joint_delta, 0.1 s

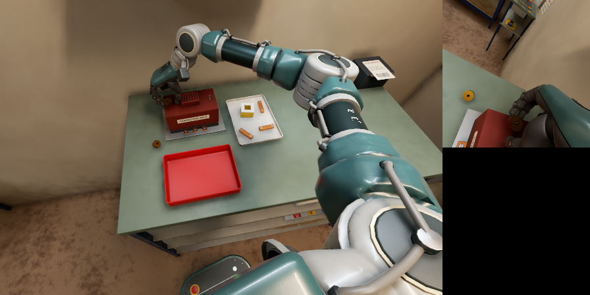R joints 74 37 -78 76 95 -58 -31, 632 -76 121, -1 0 -100, 45 89 -1, 31, tips 12 24 125, 24 69 125, 5 71 126, -10 43 57, -22 41 51. Torso joints 778. Base. Head -24 57. Camera 117 -32 605, 49 -22 -84, -41 -91 0

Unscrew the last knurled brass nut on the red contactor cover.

R516529457594326558840508t502496500i500506500m501504499r500498505l501498505 B500500500
